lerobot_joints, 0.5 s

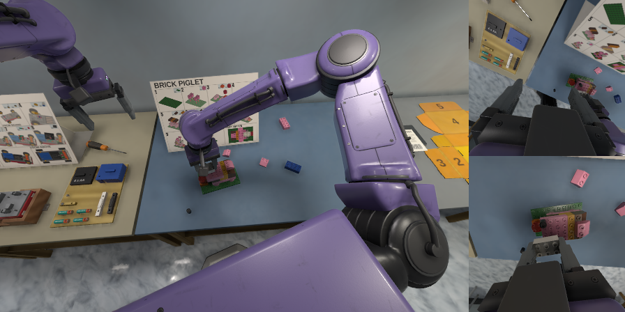R joints 113 22 56 108 -55 -72 96, 436 -55 139, -1 0 -100, -3 -100 0, 46. L joints 148 -3 14 79 18 -82 38, 560 146 339, 0 0 -100, 0 -100 0, 94. Torso joints 772. Base. Camera 115 -26 694, 50 -21 -84, -38 -92 0
{"right_j1.pos": 113.2, "right_j2.pos": 22.5, "right_j3.pos": 56.0, "right_j4.pos": 107.7, "right_j5.pos": -54.6, "right_j6.pos": -72.2, "right_j7.pos": 96.2, "right_grip.pos": 49, "left_j1.pos": 148.2, "left_j2.pos": -2.8, "left_j3.pos": 13.6, "left_j4.pos": 79.2, "left_j5.pos": 18.4, "left_j6.pos": -82.2, "left_j7.pos": 38.4, "left_grip.pos": 100, "t1.pos": 772.1, "forward.pos": 0.0, "left.pos": 0.0, "turn_left.pos": 0.0}

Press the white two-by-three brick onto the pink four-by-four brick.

{"right_j1.pos": 112.2, "right_j2.pos": 20.8, "right_j3.pos": 55.5, "right_j4.pos": 105.4, "right_j5.pos": -54.7, "right_j6.pos": -71.5, "right_j7.pos": 98.7, "right_grip.pos": 39, "left_j1.pos": 148.2, "left_j2.pos": -2.7, "left_j3.pos": 13.6, "left_j4.pos": 79.1, "left_j5.pos": 18.4, "left_j6.pos": -82.2, "left_j7.pos": 38.4, "left_grip.pos": 100, "t1.pos": 772.1, "forward.pos": 0.0, "left.pos": 0.0, "turn_left.pos": 0.0}
